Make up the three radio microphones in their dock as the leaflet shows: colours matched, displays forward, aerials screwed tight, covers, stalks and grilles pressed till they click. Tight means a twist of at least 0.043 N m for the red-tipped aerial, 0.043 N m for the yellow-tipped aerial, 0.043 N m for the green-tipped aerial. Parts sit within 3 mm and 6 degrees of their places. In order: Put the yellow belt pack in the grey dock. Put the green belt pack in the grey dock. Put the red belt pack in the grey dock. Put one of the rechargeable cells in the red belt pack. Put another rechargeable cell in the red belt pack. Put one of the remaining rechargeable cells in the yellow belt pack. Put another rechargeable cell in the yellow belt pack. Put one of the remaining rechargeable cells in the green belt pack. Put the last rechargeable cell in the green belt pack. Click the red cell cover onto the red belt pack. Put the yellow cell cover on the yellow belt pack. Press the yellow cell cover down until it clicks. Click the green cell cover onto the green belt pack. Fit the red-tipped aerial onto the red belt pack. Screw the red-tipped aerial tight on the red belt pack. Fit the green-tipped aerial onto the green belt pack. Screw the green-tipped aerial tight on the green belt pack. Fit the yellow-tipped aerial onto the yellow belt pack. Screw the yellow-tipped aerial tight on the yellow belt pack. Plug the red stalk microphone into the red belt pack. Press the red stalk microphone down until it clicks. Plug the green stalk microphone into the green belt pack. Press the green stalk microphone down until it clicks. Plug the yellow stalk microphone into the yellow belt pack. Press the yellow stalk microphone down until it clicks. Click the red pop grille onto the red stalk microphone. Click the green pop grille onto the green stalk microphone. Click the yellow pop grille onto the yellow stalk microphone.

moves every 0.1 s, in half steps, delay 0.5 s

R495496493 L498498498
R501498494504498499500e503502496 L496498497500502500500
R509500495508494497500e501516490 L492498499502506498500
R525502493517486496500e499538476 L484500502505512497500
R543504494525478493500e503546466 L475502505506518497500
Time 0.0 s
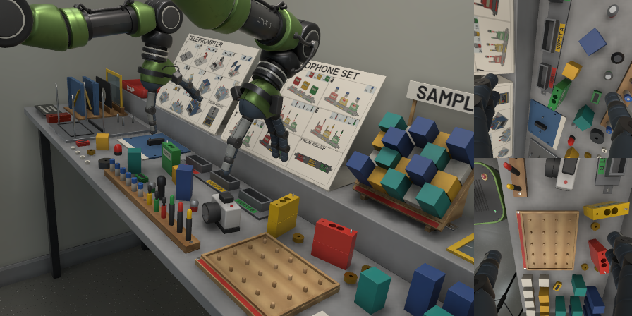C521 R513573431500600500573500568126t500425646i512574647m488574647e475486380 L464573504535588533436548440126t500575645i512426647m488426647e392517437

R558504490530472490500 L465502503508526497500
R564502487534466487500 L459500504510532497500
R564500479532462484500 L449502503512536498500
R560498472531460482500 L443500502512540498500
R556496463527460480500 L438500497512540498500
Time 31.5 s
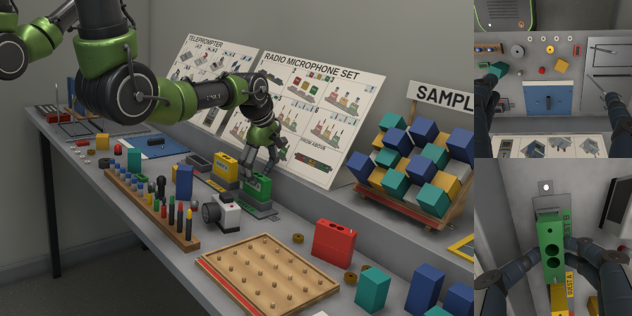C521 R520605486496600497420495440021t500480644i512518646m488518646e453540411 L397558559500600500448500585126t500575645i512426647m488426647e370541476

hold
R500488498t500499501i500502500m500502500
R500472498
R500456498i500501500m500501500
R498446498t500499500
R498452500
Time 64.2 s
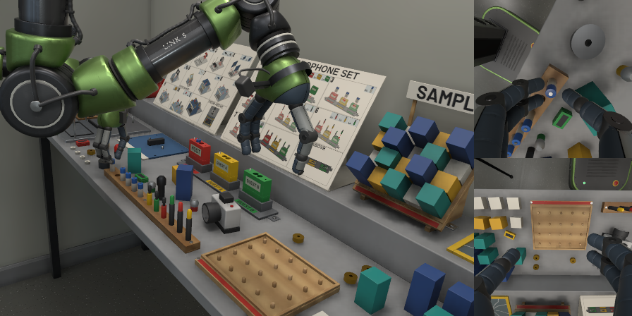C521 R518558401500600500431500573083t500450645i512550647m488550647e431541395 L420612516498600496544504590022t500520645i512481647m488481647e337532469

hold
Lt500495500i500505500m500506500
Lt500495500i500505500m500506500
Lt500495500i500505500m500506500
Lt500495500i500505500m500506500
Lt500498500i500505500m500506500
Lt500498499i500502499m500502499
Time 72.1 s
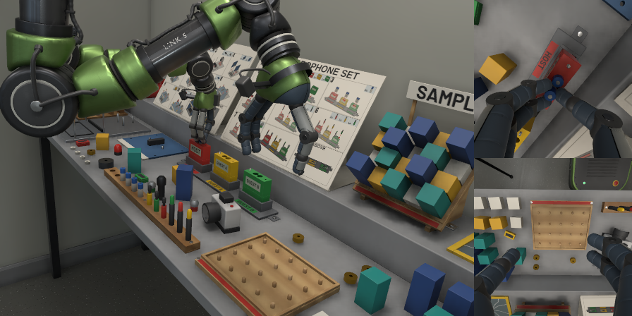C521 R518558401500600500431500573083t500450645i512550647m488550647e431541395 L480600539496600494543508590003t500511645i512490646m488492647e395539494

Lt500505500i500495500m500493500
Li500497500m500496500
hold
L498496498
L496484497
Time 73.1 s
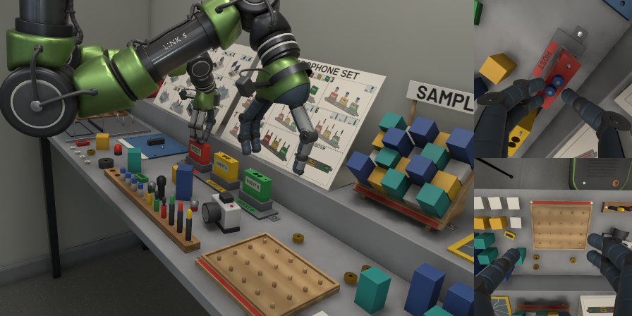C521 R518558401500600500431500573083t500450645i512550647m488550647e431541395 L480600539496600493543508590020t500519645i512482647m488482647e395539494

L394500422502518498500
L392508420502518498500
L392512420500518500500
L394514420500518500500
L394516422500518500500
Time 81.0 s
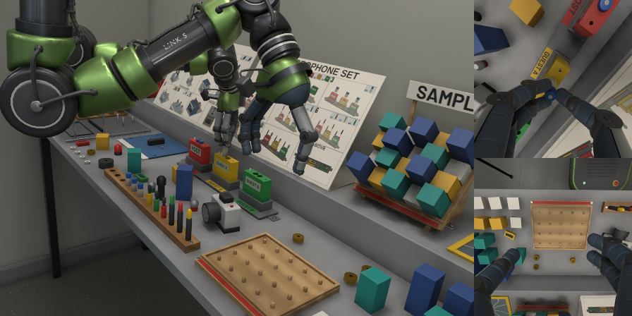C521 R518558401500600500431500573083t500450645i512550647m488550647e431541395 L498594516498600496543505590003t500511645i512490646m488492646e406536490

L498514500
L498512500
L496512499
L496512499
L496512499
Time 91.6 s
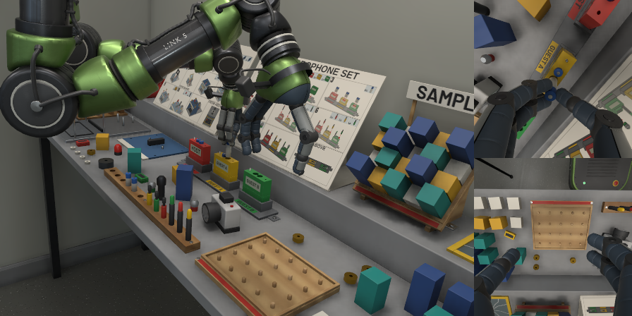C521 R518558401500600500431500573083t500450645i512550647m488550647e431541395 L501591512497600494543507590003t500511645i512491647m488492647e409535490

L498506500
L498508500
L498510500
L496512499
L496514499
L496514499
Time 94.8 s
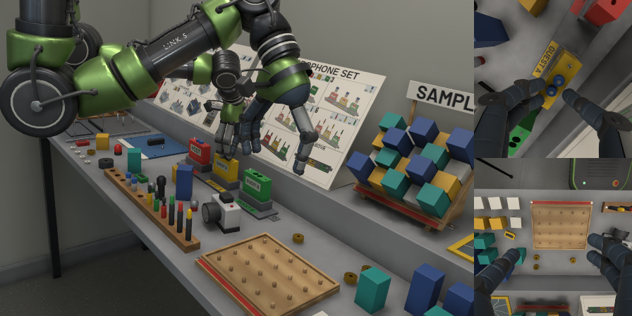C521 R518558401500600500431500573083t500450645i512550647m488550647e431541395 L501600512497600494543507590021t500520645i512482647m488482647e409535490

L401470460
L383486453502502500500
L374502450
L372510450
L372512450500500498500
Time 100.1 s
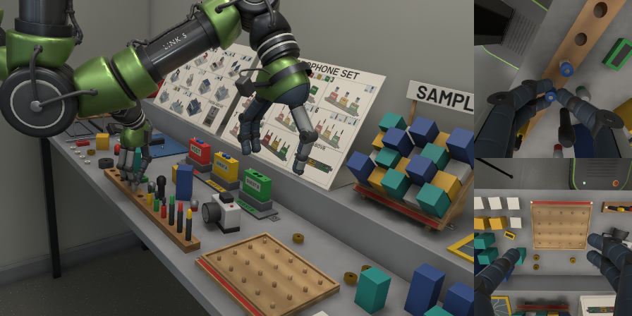C521 R518558401500600500431500573083t500450645i512550647m488550647e431541395 L443613488498600496545504589003t500511645i512491646m488491646e353539490

L555396500
L585418500
L609444499500498500500
L625468501
L631484500
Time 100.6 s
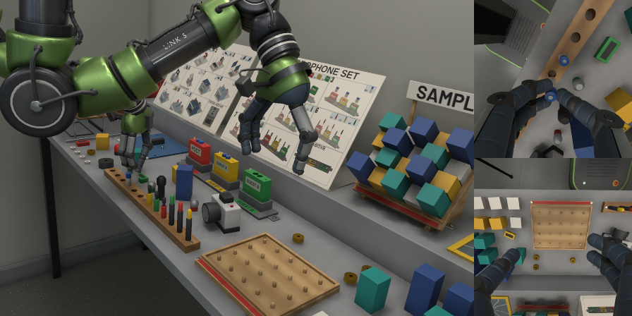C521 R518558401500600500431500573083t500450645i512550647m488550647e431541395 L444600488498600496545504589003t500511645i512491646m488491646e353539490

L633492501
L633494501
L633494501
L631494500500498498500
L631494502
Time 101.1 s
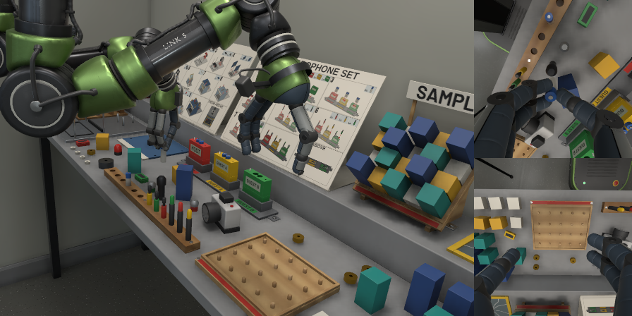C521 R518558401500600500431500573083t500450645i512550647m488550647e431541395 L466588488498600496544504590003t500511645i512491646m488491646e374541486

L631496502
L627498502
L619502501
L593508501
L564512501
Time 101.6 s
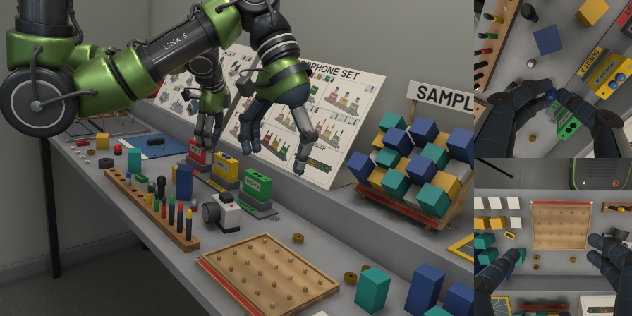C521 R518558401500600500431500573083t500450645i512550647m488550647e431541395 L494588488498600496543505590003t500511645i512491646m488491646e402537483

L532512501
L512506500
hold
hold
hold
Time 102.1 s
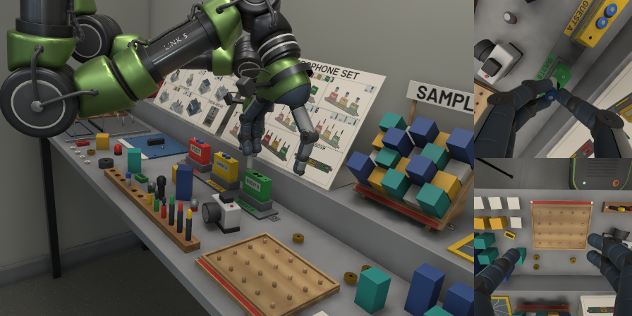C521 R519559400500600500431500573083t500450645i512550647m488550647e431541395 L517589489498600496543504590003t500511645i512491646m488491646e424527482

hold
L498502500
L498506500
L496508499
L496510499
L498510500
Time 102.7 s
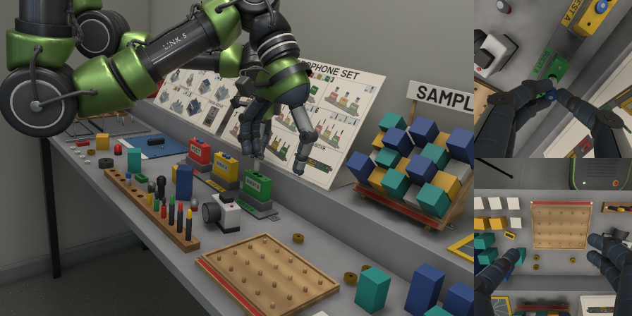C521 R518558400500600500431500573083t500450645i512550647m488550647e431541395 L519590489499600496543504590003t500511645i512491646m488491646e426526482

L498508500
L498506500
L498506502
L498506502
L498508502
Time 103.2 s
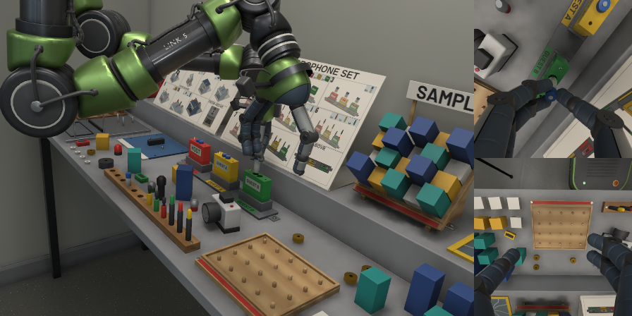C521 R519558400500600500431500573083t500450645i512550647m488550647e431541395 L519592489498600496543504590003t500511645i512491646m488491646e426526481

L496510499
L496512499
L496514499
L498514500
L498512500
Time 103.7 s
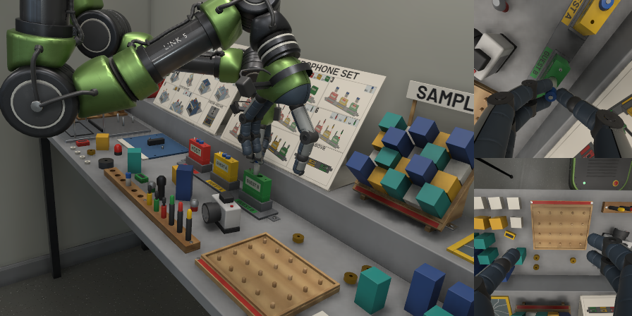C521 R519558400500600500431500573083t500450645i512550647m488550647e431541395 L519594489498600496543504590003t500511645i512491646m488491646e427526481

L498512502
L498512502
L498512502
L498512500
L496510499
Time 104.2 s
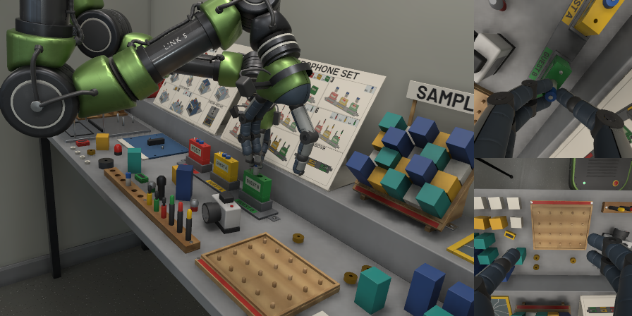C521 R519558400500600500431500573083t500450645i512550647m488550647e431541395 L519597489498600496543504590003t500511645i512491646m488491646e427525481

hold
hold
hold
hold
hold
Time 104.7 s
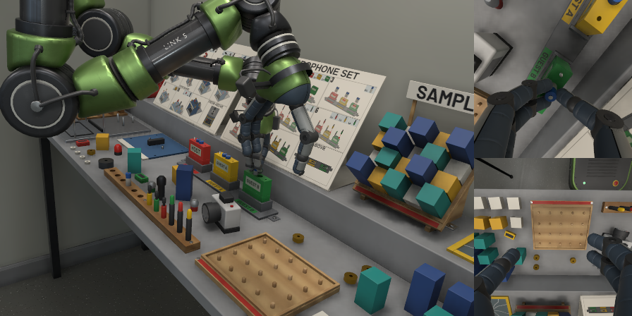C521 R518558400500600500431500573083t500450645i512550647m488550647e431541395 L519600489498600496543504590003t500511645i512491646m488492646e428525481

hold
Lt500496499i500506497
L496498501
hold
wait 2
Lt500496499i500504499m500502500
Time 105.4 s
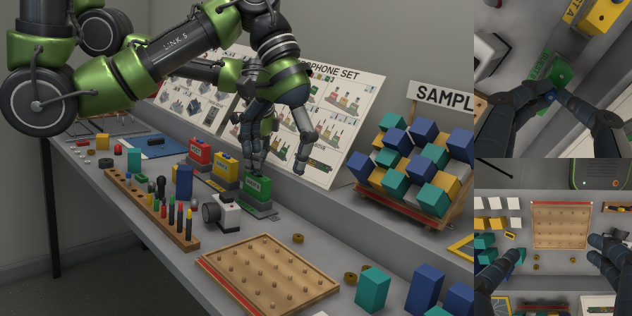C521 R519558400500600500431500573083t500450645i512550647m488550647e431541395 L519600489499600496543504590003t500511645i512491646m488492646e428525481

Lt500499500i500501500m500501500
Lt500501500i500499500m500499500
Lt500502500i500498500m500498500
Lt500504500i500497500m500497500
Lt500505500i500496500m500496500
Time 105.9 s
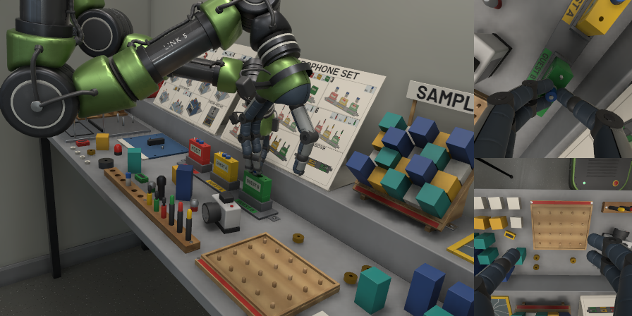C521 R519558400500600500431500573083t500450645i512550647m488550647e431541395 L519600489499600496543504590003t500512645i512492646m488492646e428525481

Lt500506500i500493500m500493500
Lt500503500
hold
hold
L496496501
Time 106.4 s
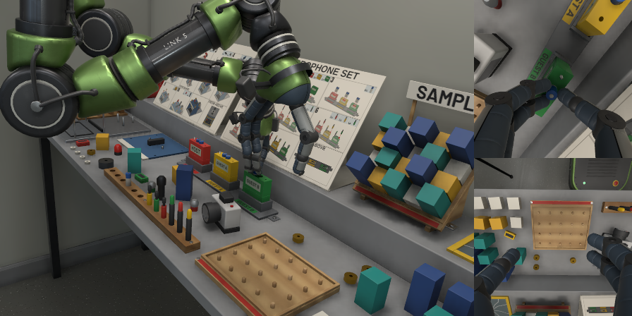C521 R518558400500600500431500573083t500450645i512550647m488550647e431541395 L519600489499600496543504590011t500516645i512488646m488488646e428525481

L492480501
L482464501
L451454505
L414456508
L380470509
L361486511
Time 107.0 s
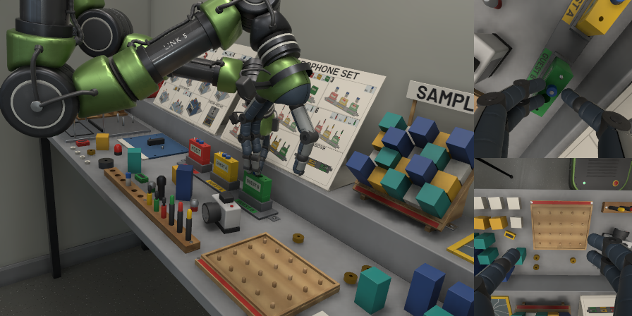C521 R519558400500600500431500573083t500450645i512550647m488550647e431541395 L519600489499600496543504590019t500519645i512482646m488483646e427526481

L351500511
L351508513
L351512513500502502500
L351512513
L351512511
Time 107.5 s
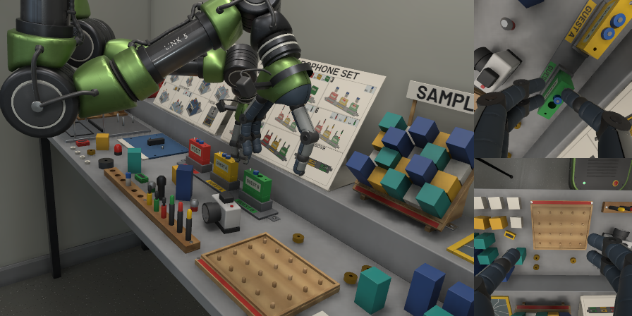C521 R519558400500600500431500573083t500450645i512550647m488550647e431541395 L505592490499600496543504590019t500519645i512482646m488483646e409535483

L351510511
L353512512
L355516512
L363530511
L378546509
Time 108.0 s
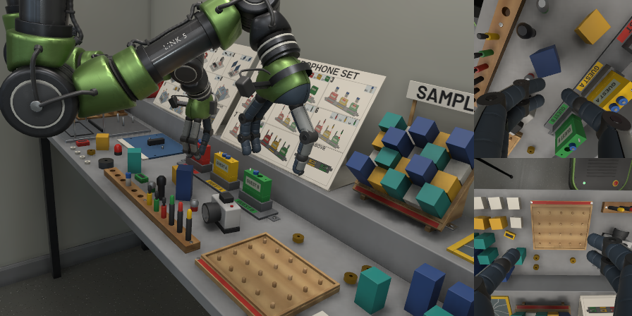C521 R518558401500600500431500573083t500450645i512550647m488550647e431541395 L475594492499600496544504590019t500519645i512482646m488483646e379541485

L412556506
L447554503
L478538501
hold
L498508500
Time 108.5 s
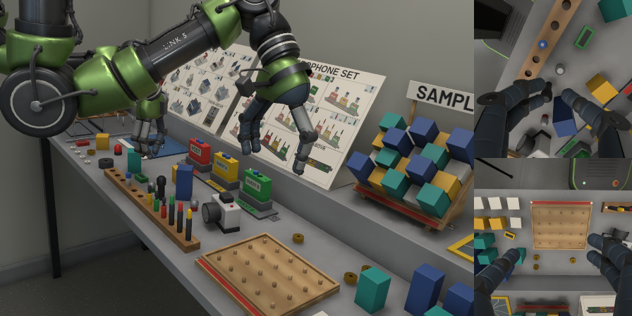C521 R518558401500600500431500573083t500450645i512550647m488550647e431541395 L446598494499600496544504590019t500519645i512482646m488483646e351538488

hold
hold
hold
hold
hold
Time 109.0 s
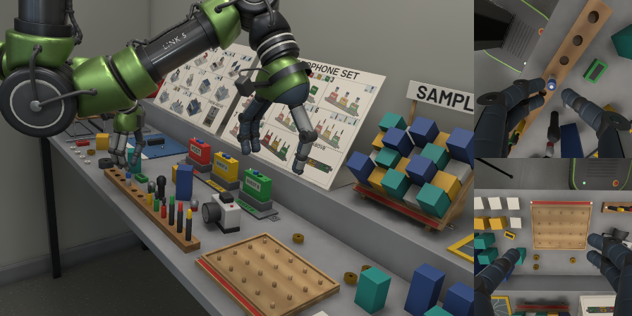C521 R518558401500600500431500573083t500450645i512550647m488550647e431541395 L437606495498600496544504590019t500519645i512482646m488483646e345537488

L500500498
hold
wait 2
L500512500t500501500i500499500m500498500
L500524500
L500532500m500499500
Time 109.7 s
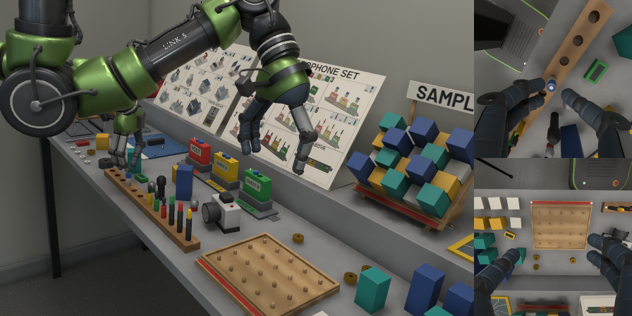C521 R518558401500600500431500573083t500450645i512550647m488550647e431541395 L437607495498600496544504590019t500519645i512482646m488483646e345537488

L500532500500502500500
L500524500
hold
hold
hold
hold
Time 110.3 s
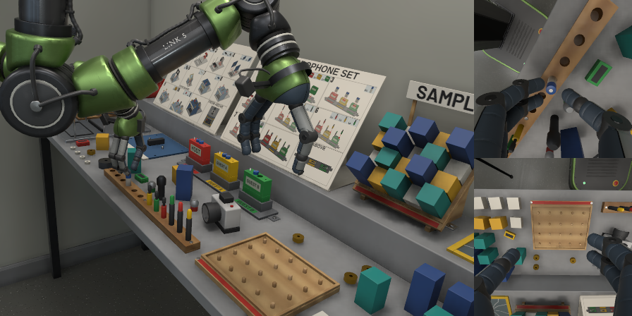C521 R518558401500600500431500573083t500450645i512550647m488550647e431541395 L437610495498600496544504590021t500520645i512481646m488481646e346537488

Lt500495500i500505500m500504500
hold
Lt500495500i500505500m500504500
Lt500495500i500505500m500505500
Lt500495500i500505500
Lt500495500i500505500m500505500
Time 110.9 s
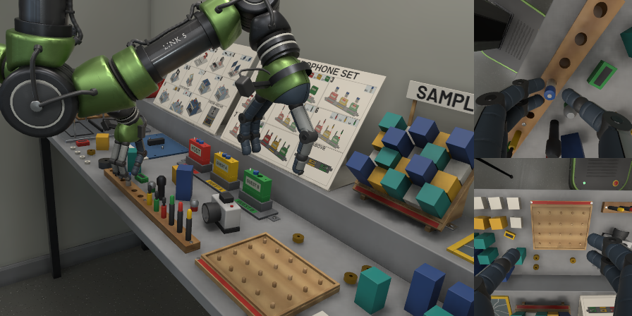C521 R518558401500600500431500573083t500450645i512550647m488550647e431541395 L437613495498600496545504589020t500519645i512482647m488482646e347537488

Lt500495500i500505500m500505500
Lt500499500i500501500m500501500
Lt500496498i500503498m500502499
Lt500494497i500505498m500504498
Lt500494497i500505498
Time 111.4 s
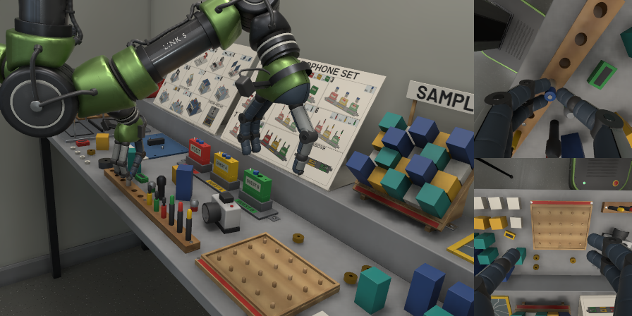C521 R518558401500600500431500573083t500450645i512550647m488550647e431541395 L437613495498600496545504589005t500511646i512489647m488488647e347537488

Lt500494497i500506498m500505498
Lt500494498i500505498
hold
hold
L498480500
L500458500
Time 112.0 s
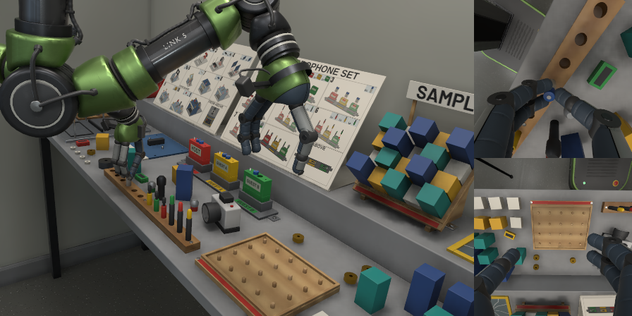C521 R518558401500600500431500573083t500450645i512550647m488550647e431541395 L437613495498600496545504589003t500510645i512491647m488489647e347537488

L504424499
L514398498
L539388493
L570396490500498500500
L601424486
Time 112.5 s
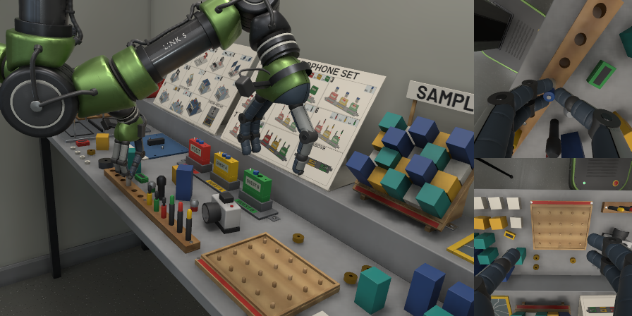C521 R518558401500600500431500573083t500450645i512550647m488550647e431541395 L437611495498600496544504589002t500509645i512491646m488489647e347537488

L625452485500496502500
L638478483500496502500
L642488484500496500500
L642494484500496500500
L642494484
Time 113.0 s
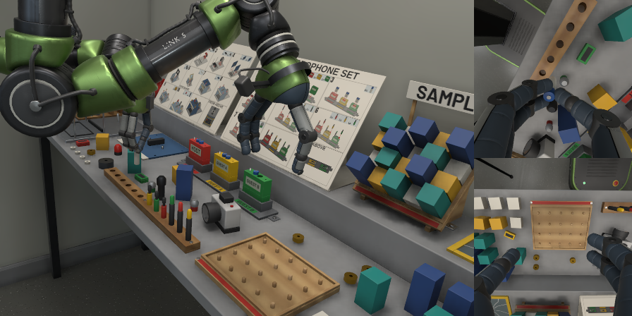C521 R518558401500600500431500573083t500450645i512550647m488550647e431541395 L447591494499600496544504590002t500509645i512491646m488489647e355539487

L642494482500496498500
L642494482
L642494484500496498500
L642496484
L638498483500496498500
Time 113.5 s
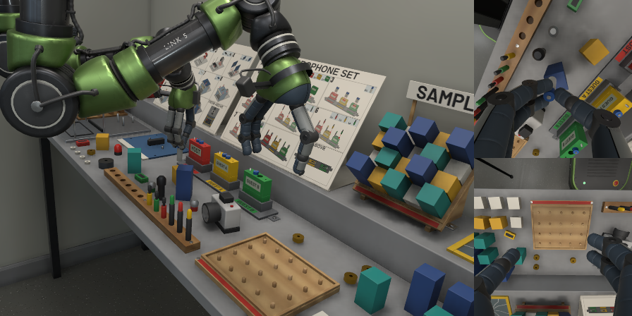C521 R519558401500600500431500573083t500450645i512550647m488550647e431541395 L476588491497600496541505591002t500509645i512491646m488489647e385541485

L630502484i500504499m500506498
L603508488
L572512492498498498500
L537512495
hold
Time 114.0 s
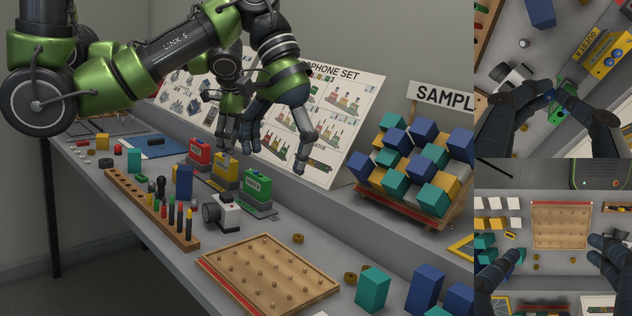C521 R519558401500600500431500573083t500450645i512550647m488550647e431541395 L506588487497600496539505592002t500509645i512491646m488489647e415533482

L502502500
hold
hold
hold
L498500502496500499500
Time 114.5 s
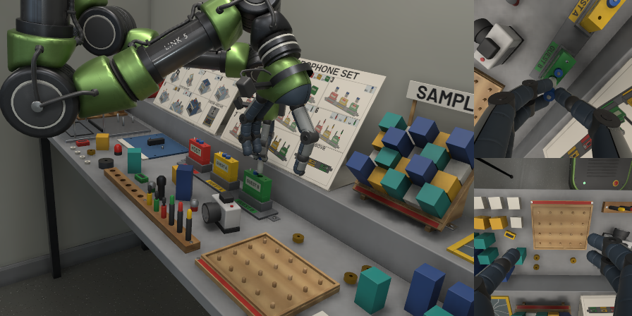C521 R519558400500600500431500573083t500450645i512550647m488550647e431541395 L521590486498600496538505592002t500509645i512491647m488489647e430523480

L495502503492500499500
L495504503
hold
L498502502
hold
hold
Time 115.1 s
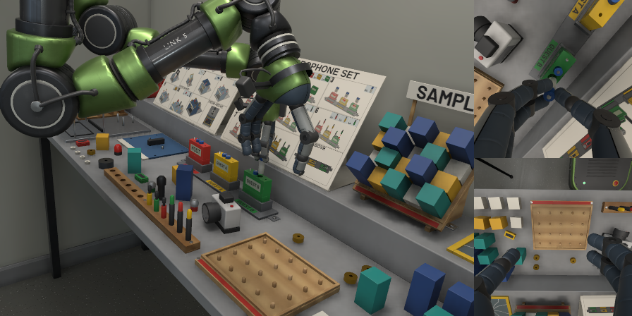C521 R519558400500600500431500573083t500450645i512550647m488550647e431541395 L522590486498600495538505592002t500509645i512491647m488489647e430523480

hold
hold
hold
L496496501
L494496501
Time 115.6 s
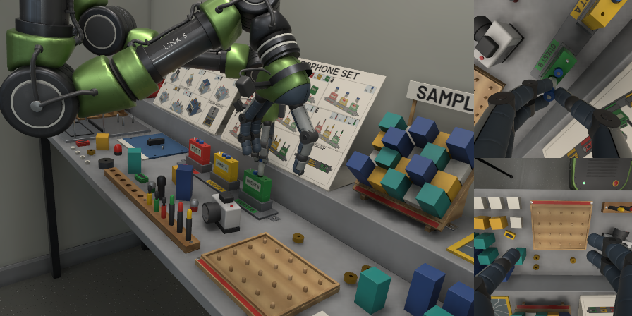C521 R519558400500600500431500573083t500450645i512550647m488550647e431541395 L522591486499600492538508592002t500509645i512491647m488489647e430524481

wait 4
L498502500
L496504499
L496504499
L496504499
L498504500
L498506500
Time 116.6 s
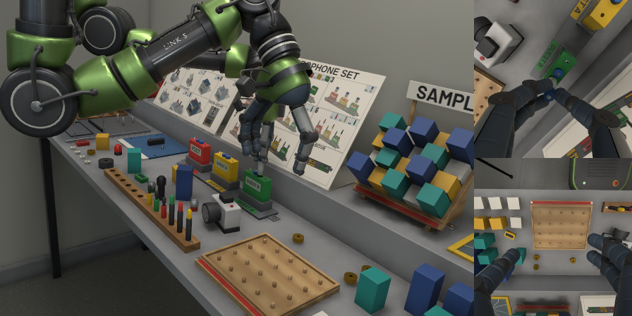C521 R519558400500600500431500573083t500450645i512550647m488550647e431541395 L521591486499600492538508592002t500509645i512491647m488489647e429524481

L498508500
L498510502
L498512502
L498512502
L496514499
